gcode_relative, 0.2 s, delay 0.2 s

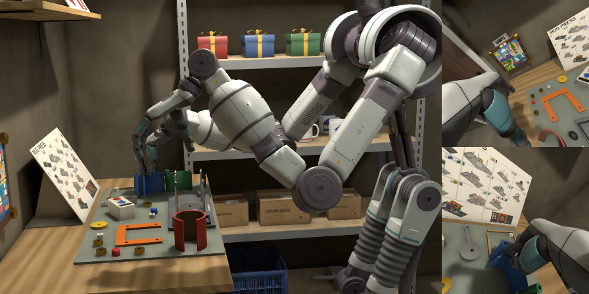R 795 -320 105, 6 -5 -100, 80 -60 8, 0, tips 21 48 153, 33 65 155, 9 64 154. L 703 218 308, 0 1 -100, -98 -19 0, 119, tips 21 13 152, 30 -130 154, 6 -130 154. Base. Camera 656 1652 623, -7 -97 -22, -100 8 -3

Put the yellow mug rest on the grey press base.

T1 G91 G1 X-0.1 Y4.1 Z-0.1 A0.0 B0.2 C12.1 S0.5
